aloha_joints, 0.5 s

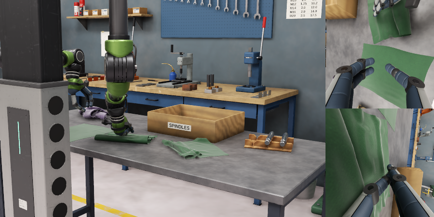R joints -46 -12 81 -8 -56 30, 400 24 17, 77 28 -57, 54 19 82, 0, tips 0 24 141, 12 26 158, -12 24 157. L joints 9 -25 120 7 -111 -9, 326 216 137, 42 -16 -89, -91 -7 -41, 24, tips 0 21 146, 12 -20 146, -12 -20 146. Torso joints 839. Base. Camera -971 -1190 458, 79 59 -17, 60 -80 0
[0.161, -0.440, 2.091, 0.129, -1.940, -0.159, 0.19, 0.000, 0.021, 0.146, 0.012, -0.020, 0.146, -0.012, -0.020, 0.146, -0.811, -0.203, 1.421, -0.138, -0.985, 0.526, 0.00, 0.000, 0.024, 0.141, 0.012, 0.026, 0.158, -0.012, 0.024, 0.157, 0.839, 0.000, 0.000, 0.000]

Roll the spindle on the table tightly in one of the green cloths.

[0.161, -0.440, 2.091, 0.129, -1.939, -0.159, 0.19, 0.000, 0.021, 0.145, 0.012, -0.020, 0.146, -0.012, -0.020, 0.146, -0.824, -0.230, 1.473, -0.139, -1.011, 0.537, 0.00, 0.000, 0.035, 0.131, 0.012, 0.019, 0.157, -0.012, 0.016, 0.157, 0.839, 0.000, 0.000, 0.000]
